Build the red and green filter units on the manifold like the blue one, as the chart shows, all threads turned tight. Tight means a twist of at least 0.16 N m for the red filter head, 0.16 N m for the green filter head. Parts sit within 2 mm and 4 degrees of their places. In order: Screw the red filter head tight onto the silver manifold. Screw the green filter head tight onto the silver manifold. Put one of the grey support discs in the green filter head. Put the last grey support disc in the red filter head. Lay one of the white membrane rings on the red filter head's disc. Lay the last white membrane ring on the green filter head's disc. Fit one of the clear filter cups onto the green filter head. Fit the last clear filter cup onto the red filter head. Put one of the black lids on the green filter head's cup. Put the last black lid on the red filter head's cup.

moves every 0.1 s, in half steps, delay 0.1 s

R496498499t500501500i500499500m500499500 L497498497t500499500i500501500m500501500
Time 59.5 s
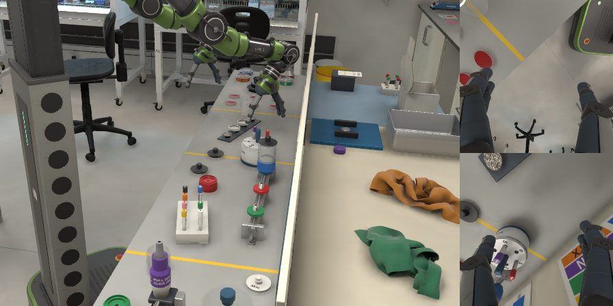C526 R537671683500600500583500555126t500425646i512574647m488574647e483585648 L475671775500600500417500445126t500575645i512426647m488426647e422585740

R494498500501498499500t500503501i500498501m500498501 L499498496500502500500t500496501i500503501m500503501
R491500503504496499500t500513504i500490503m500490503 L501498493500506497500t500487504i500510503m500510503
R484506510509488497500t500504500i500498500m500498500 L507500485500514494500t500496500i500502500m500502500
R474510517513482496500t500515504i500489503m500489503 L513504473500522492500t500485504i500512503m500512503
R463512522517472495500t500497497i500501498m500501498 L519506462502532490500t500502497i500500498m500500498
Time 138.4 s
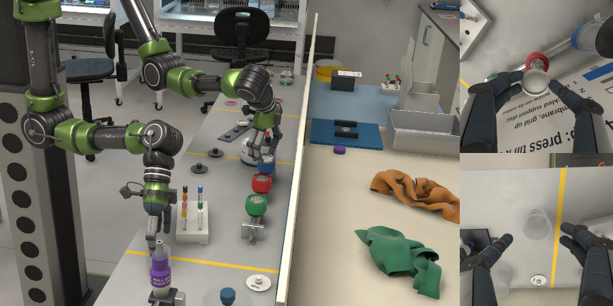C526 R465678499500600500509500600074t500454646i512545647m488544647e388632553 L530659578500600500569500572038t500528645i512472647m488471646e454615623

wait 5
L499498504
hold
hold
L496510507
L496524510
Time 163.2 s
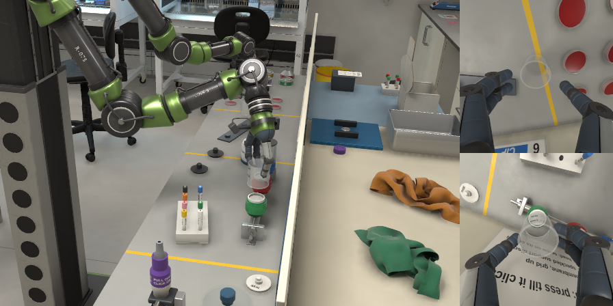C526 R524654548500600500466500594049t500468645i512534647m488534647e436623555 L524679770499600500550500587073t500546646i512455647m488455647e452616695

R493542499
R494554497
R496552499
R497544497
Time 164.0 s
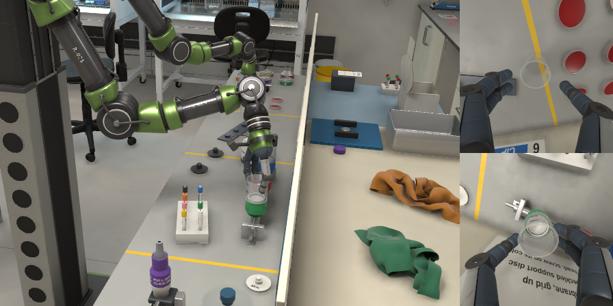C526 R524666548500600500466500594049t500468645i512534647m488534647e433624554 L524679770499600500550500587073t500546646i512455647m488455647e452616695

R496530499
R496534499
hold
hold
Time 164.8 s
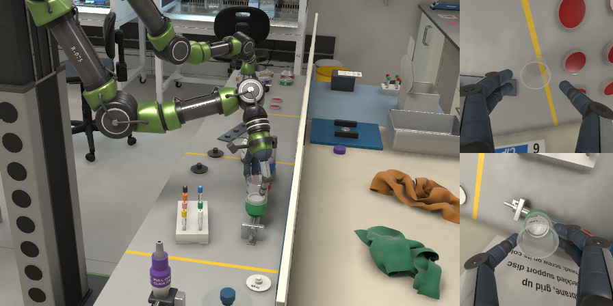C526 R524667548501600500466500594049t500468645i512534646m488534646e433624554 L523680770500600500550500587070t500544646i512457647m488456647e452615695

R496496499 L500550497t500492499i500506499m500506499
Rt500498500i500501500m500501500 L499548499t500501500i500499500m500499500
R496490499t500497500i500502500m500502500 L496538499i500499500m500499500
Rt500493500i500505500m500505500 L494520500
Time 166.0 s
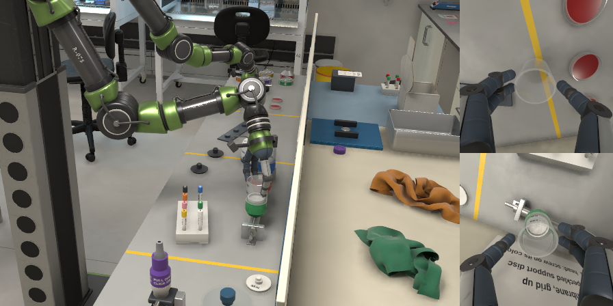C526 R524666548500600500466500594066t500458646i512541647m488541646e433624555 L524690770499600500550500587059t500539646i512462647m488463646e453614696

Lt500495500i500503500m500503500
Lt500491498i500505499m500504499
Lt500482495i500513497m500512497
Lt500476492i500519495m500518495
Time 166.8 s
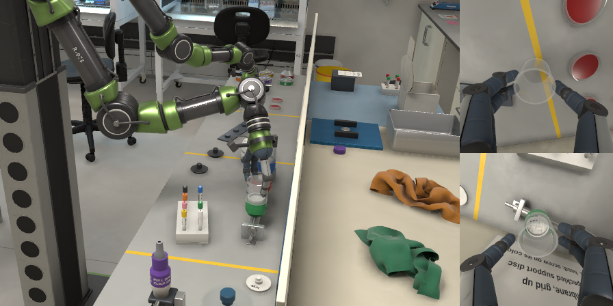C526 R524666548500600500466500594066t500458646i512541647m488541646e433624554 L524689770499600500550500587048t500532645i512466647m488467646e453614696

R494448497500496500500t500511499i500492499m500492500 L499442470499502499500
R479434496500490500500t500505500i500495500m500495500 L499432439499504499500
R452428488500482500500t500504500i500497500m500496500 L500430408499506499500
R422430481500476500500t500510498i500492499m500492499 L500436383500506500500
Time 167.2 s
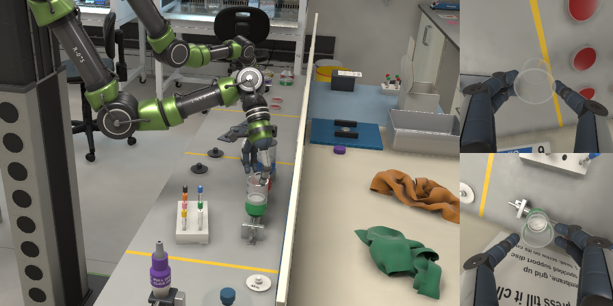C526 R523658548500600500463500593054t500465645i512536646m488536646e433624554 L524681764500600500551500586048t500532645i512466647m488467646e451617693

R397438475500470500500t500504500i500497500m500497500 L501442367500506500500
R381448473500468500500t500509498i500492499m500493499 L501450361500506500500
R373456470500466500500t500501500i500499500m500499500 L503454360500506500500
R377462472500468500500t500507499i500494499m500494499 L503456360499508501500
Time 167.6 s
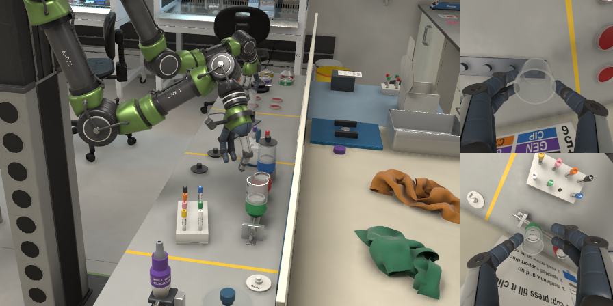C526 R507648544501600500448500585040t500473644i512529646m488530646e421628553 L524672743500600500554499584048t500532645i512466647m488467646e444624681

R389468475501470501500t500499502i500498501m500498501 L503458360
R408476481500476503500t500504500i500496500m500496500 L503458360499506501500
R434482484500482503500t500512497i500489498m500490498 L503458360499506499500
R458488491t500497500i500500501m500500501 L503458360499508499500
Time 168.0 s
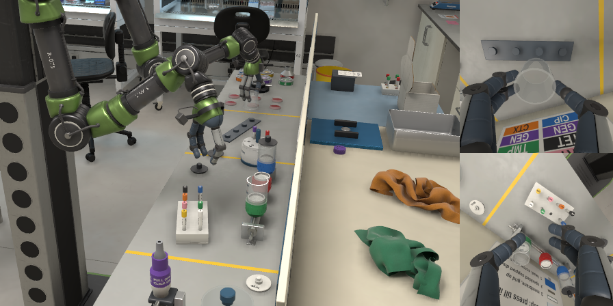C526 R490643541500600500435500576033t500476645i512526646m488526646e405631551 L525665721500600500557500582048t500532645i512466647m488467646e439627672

R477494494500494500500t500493502i500503501m500503501 L501458359499508499500
L503458360499508501500
Rt500497501 L503458360499506501500
L503456360499506501500
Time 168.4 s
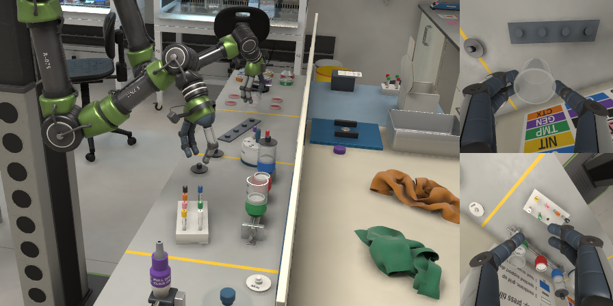C526 R486642540500600500432500573037t500472646i512526647m488526647e400632550 L526658698500600500560500580048t500532645i512466647m488467646e435629665

L503456360500506500500
L501458361500508500500
L501458361497508500500
L503458360497508500500
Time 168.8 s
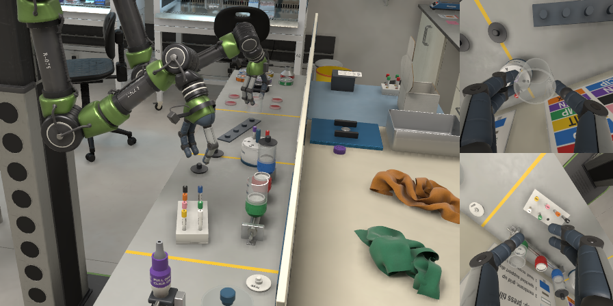C526 R486642540500600500432500573037t500472646i512526647m488527647e400632550 L527652675500600501563499577048t500532645i512466647m488467646e435629660

L503456360
L503458360500506500500
L501460359499506501500
L503462360499508501500
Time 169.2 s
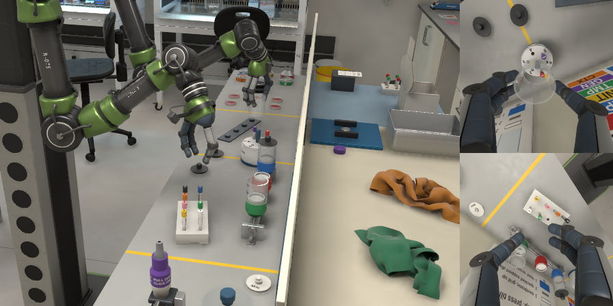C526 R486642540500600500432500573037t500472646i512526647m488527647e400632550 L528645653501600501566499575048t500532645i512466647m488467646e439628655

L501464359497508500500
L501466359499508499500
L501470359499506499500
L501474359500506500500
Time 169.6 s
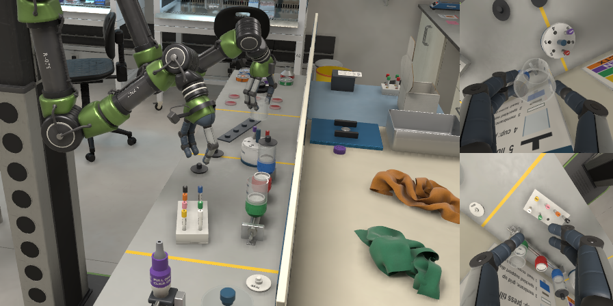C526 R486642539500600500432500573037t500472646i512526647m488527647e400632550 L528640630501600500569500572048t500532645i512466647m488467646e445626647

L503480357500506500500
L501488356499508501500
L504498356
L503514360497508500500
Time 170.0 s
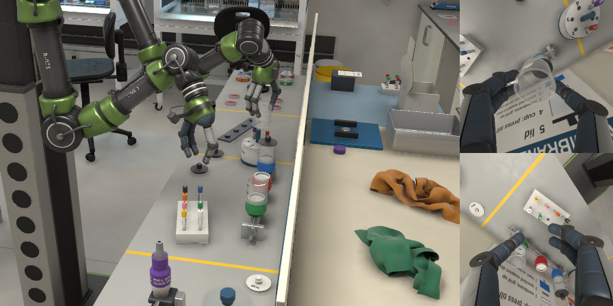C526 R486642539500600500432500573037t500472646i512526647m488527647e400632550 L529637606500600500572499570048t500532645i512466647m488467646e451621636

L503534366499508499500
L501556384
L501574412499506499500
L499576445
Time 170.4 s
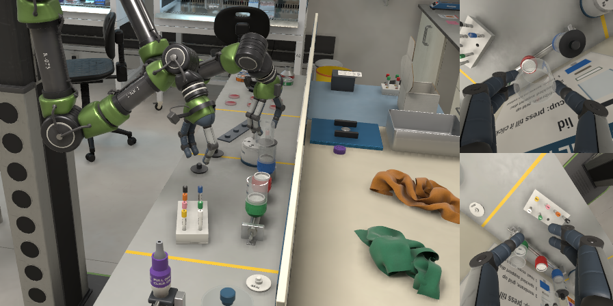C526 R486642539500600500432500573037t500472646i512526647m488527647e400632550 L530643585500600500574499567048t500532645i512466647m488467646e454616626

L499562473497504500500
L499542490t500478494i500522494
hold
hold
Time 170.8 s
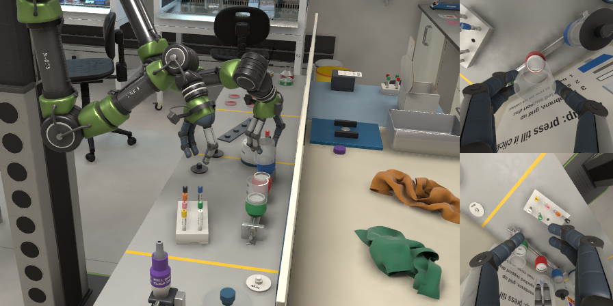C526 R486642539500600500432500573037t500472646i512526647m488527647e400632550 L530653579500600500576500565048t500532645i512466647m488467646e453616624

hold
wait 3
L497498503
R499498504 L497498506
L499498507
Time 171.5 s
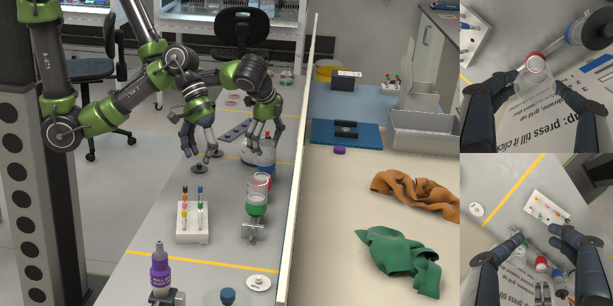C526 R486642539500600500432500573037t500472646i512526647m488527647e400632550 L530653579500600499576500565048t500533645i512466646m488467646e453616624

R499498504
hold
hold
hold
L497510500
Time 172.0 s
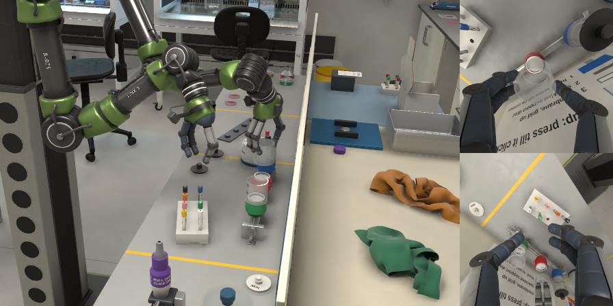C526 R486642540500600500432500573037t500472646i512526647m488527647e400632550 L530653580500600499576500565048t500533645i512466646m488467646e453616624

L496522499501500499500
L494542497
L494556500
L494554500501500501500
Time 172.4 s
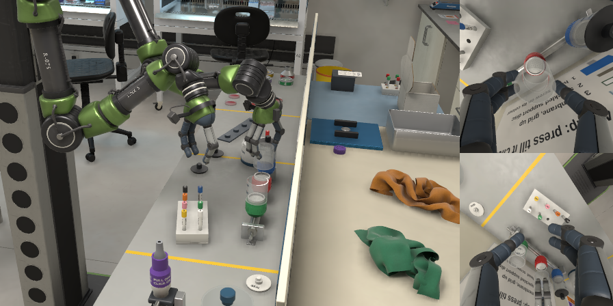C526 R486642540500600500432500573037t500472646i512526647m488527647e400632550 L530658580501600500576499565048t500533645i512466646m488467646e452616625

L496546501
L499536501500500500500
L499530501
L499526501
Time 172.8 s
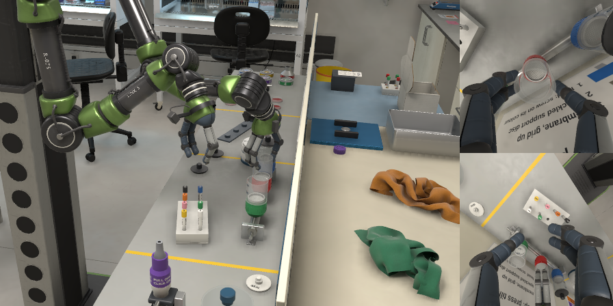C526 R486642540500600500432500573037t500472646i512526647m488527647e400632550 L530665579500600501576500565048t500533645i512466646m488467646e452617625

L499524501
L497526503
R500500503 L497530503
L499530504t500475493i500519497
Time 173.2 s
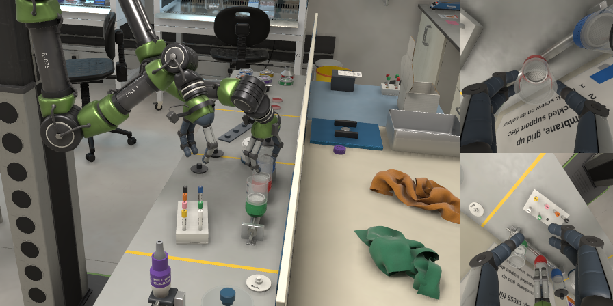C526 R485642540500600500432500573037t500472646i512526647m488527647e400632550 L530667579501600500576499565048t500533645i512467645m488468646e452617625

hold
L497528506
hold
hold
L496516504t500488498i500510499m500509499
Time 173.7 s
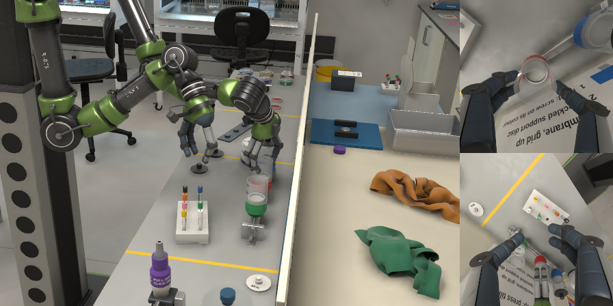C526 R485642540500600500432500573037t500472646i512526647m488527647e400632550 L530668579501600500576500565048t500533644i512466646m488468645e452616625

L496508504t500501500i500501500m500501500
L497502503t500502500i500499500m500499500
L497494503
Lt500501500i500499500m500499500
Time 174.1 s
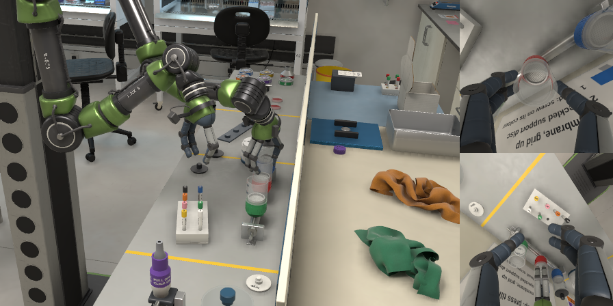C526 R486642540500600500432500573037t500472646i512526647m488527647e401632550 L530668579500600500576500565052t500535644i512464646m488466646e452617625

L496488504t500502500i500498500m500498500
Lt500507501i500494501m500493501
Lt500506501m500492501
L499498501i500497501m500495501
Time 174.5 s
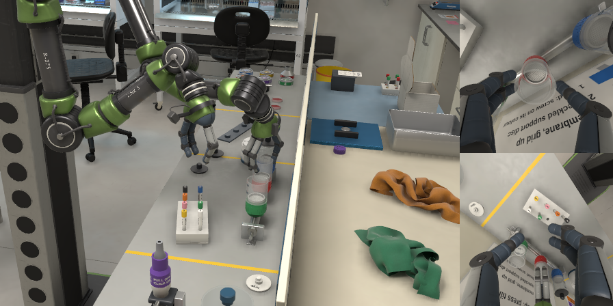C526 R486642540500600500432500573037t500472646i512526647m488527647e400632550 L530667580500600500576499565061t500539645i512460646m488461646e451617625

Lm500499500
hold
L499496501
L497488503
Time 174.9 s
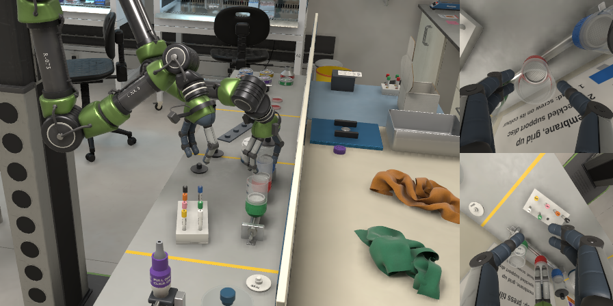C526 R486642540500600500432500573037t500472646i512526647m488527647e400632550 L530667579500600500576499565065t500541645i512458647m488459647e451617625

L497474503t500498500i500503500m500503500
L496456504t500494500i500505500m500505500
L494440511500498500500t500497500i500503499m500503500
L485434537500496500500t500496500i500503500m500503500
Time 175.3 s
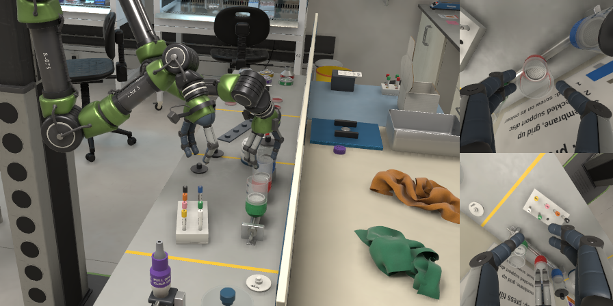C526 R486642540500600500432500573037t500472646i512526647m488527647e400632550 L529662580500600500576499565059t500538645i512462647m488462647e451617625

L472438566500494500500t500489498i500508499m500509499
L461450597500494500500t500499500i500501500m500501500
Rt500503500i500498500m500497500 L452462617500492500500t500493499i500506499m500506499
R497504511t500506498i500496499m500496499 L448474630500492500500t500499501i500503500m500503500
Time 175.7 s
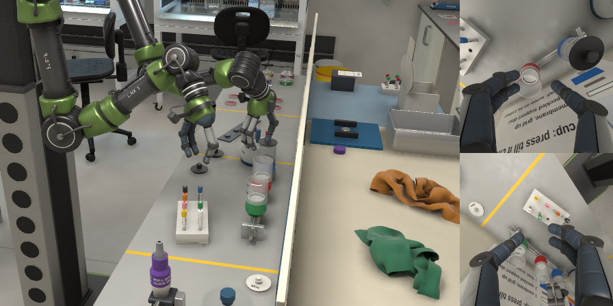C526 R486642540500600500432500573037t500472646i512526647m488527647e400632550 L526653590501600500574499568049t500533645i512466646m488466646e449620630

R496510524t500503500i500497500m500497500 L445482632501490501500t500495500i500504500
R495522547t500504499i500497499m500497499 L445484635501490501500t500489498i500509499m500509499
R494532571t500509498i500493499m500493499 L445486635501490501500t500496501i500504501m500504501
R493544596t500499501i500500501m500500501 L445486635501492501500t500499501i500504501m500504501
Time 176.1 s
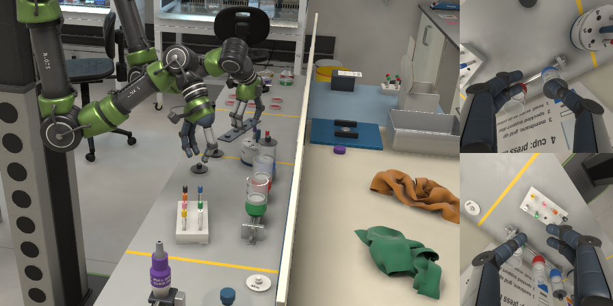C526 R486644544500600500432500574028t500478645i512523646m488523646e399632550 L517650612501600500570500571033t500524644i512473646m488473646e439627641

R492552612t500496501i500502501m500502501 L445488632500492500500t500500501i500501500m500501500
R490558622 L445488632500490500500t500490497i500508498m500507498
R490558627 L445488632500490500500t500497499i500503499m500503499
R490560627 L445486632501490501500t500492498i500507499m500507499
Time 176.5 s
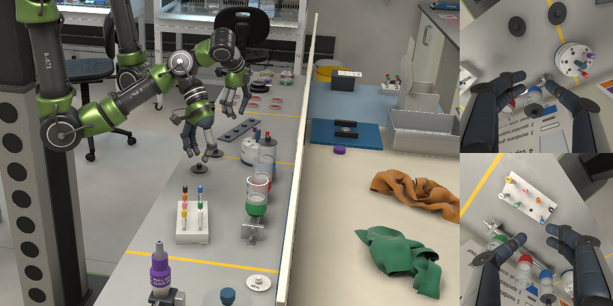C526 R485653562500600499432500573030t500476645i512523647m488523647e397632551 L509648633501600499566500575024t500520644i512478646m488478645e428630652

R490560627 L445486632503492500500t500505502i500498501m500499501
R490560627 L445486632503492500500
R490560627 L445486632503490500500i500497501
R490558627 L443486634501490501500
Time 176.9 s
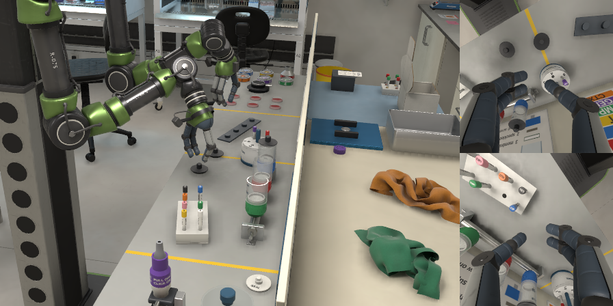C526 R483663583500600499432501573031t500476645i512523647m488523647e400632553 L500646655500600500563500578027t500523645i512478646m488478646e417632658

R489560626 L445486632500490500500
R490560627 L445486632501490499500
R490560627 L445486630503492500500
R490560624 L449488620503492500500
